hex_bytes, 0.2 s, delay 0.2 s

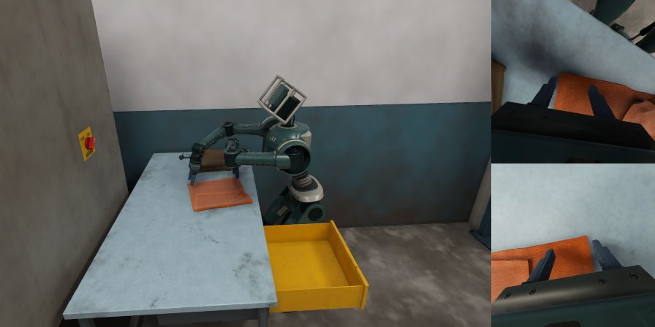R -340 844 1646, -27 96 -10, -30 2 95, 72. L -72 846 1732, 6 100 1, 30 -1 -95, 61. Base. Camera 1686, 0 41 91, 100 1 0

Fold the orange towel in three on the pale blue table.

7E781784B80B80580E71C7DD7F783E7F47FE81871B800800800
